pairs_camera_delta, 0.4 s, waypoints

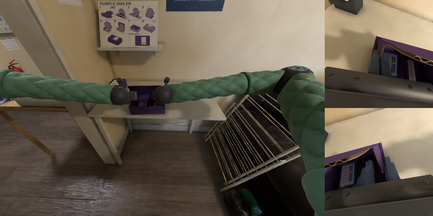R 2 -76 700, -1 -8 100, 100 2 1, 30. L -204 -76 703, -2 -10 99, 100 -5 2, 2. Base. Camera 495, 0 -79 -62

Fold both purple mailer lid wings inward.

R: position x=+6 y=-8 z=-67 rotation rx=-2.0 ry=-0.1 rz=-21.0 | L: position x=+0 y=+1 z=+1 rotation rx=-0.8 ry=+0.0 rz=+0.0 grip=-2 | base forward=+0 left=+0 turn_left=+0.0
